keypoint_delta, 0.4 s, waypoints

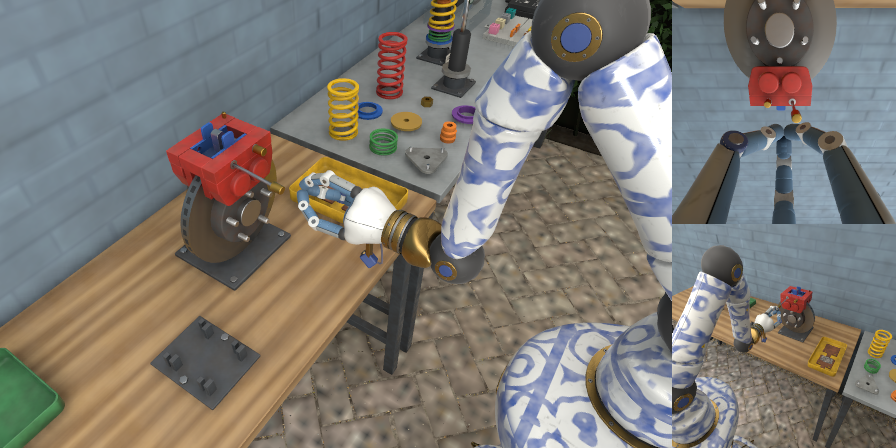R -51 513 596, -83 0 56, -49 -50 -71, 2, tips 0 -9 146, 8 4 146, -8 5 146. Base. Camera 780, -1 70 71, 100 2 0

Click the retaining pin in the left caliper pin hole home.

R492502481502502504498498498t500500501i501500501m500500501 B500500500
